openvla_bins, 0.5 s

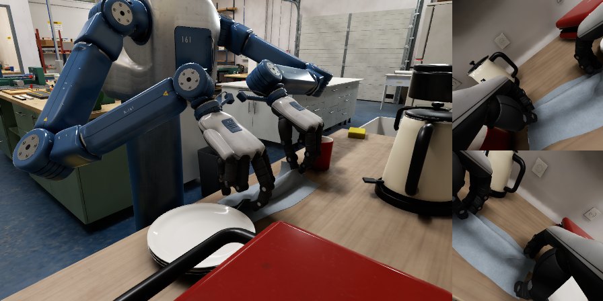R 37 102 651, 1 95 31, 74 20 -65, 74, tips 21 19 177, 34 114 178, 9 114 178, -14 57 94, -30 56 85. L 206 43 788, 8 96 26, -73 -12 67, 0, tips 29 -59 177, 33 -81 177, 11 -69 178, -14 -61 80, -31 -59 73. Camera 344, 0 -95 -32

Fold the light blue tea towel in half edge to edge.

126 142 136 132 127 130 139 128 128 128 128 128 128 128 128 128 128 128 128 128 128 128 128 128 128 128 128 128 0 128 128 128 128 128 128 128 128 128 128 128 128 128 128 128
